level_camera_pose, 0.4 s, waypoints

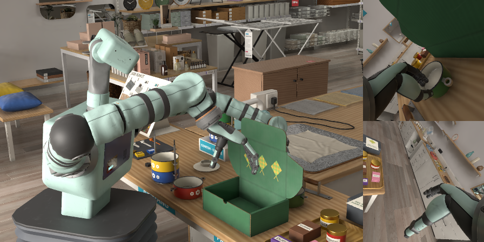R 105 448 1100, 0 100 0, 95 0 -33, 81, tips 13 -10 103, 18 89 104, 3 90 105. L 349 741 1699, 4 98 -20, -21 21 96, 18, tips 12 -24 104, 18 -55 105, 4 -55 105. Base. Camera 812, -1 29 96, 100 4 0
R526612525500600500595500467081t500500500i500500500m500500500 L587685675504598480479521596018t500500500i500500500m500500500 B500500500

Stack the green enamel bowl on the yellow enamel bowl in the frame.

L587698674
